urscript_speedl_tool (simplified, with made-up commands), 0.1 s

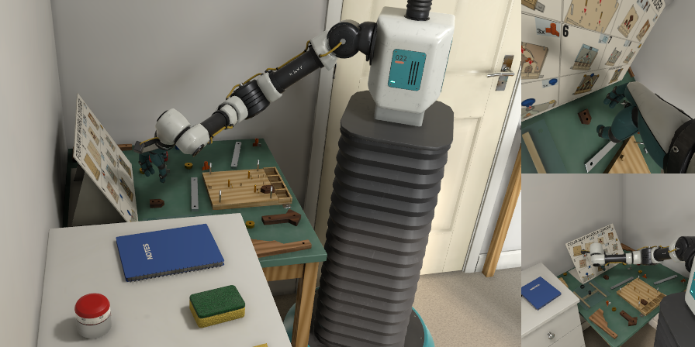R -253 871 1515, 13 99 9, -71 3 70, 44, tips 15 17 124, 24 77 125, 6 76 125, -10 40 66, -22 39 60. Base. Camera 978, 3 49 87, 100 -6 0

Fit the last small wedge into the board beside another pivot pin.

speedl(in_tool([0.010, 0.009, 0.084, 0.12, 0.29, 1.03]), a=5)
rq_move(137)
set_thumb([0.000, 0.000, 0.000])
set_index([0.000, 0.000, 0.000])
set_middle([0.000, 0.000, 0.000])
set_ring([0.000, 0.000, 0.000])
set_little([0.000, 0.000, 0.000])
set_base([0.000, 0.000, 0.00])
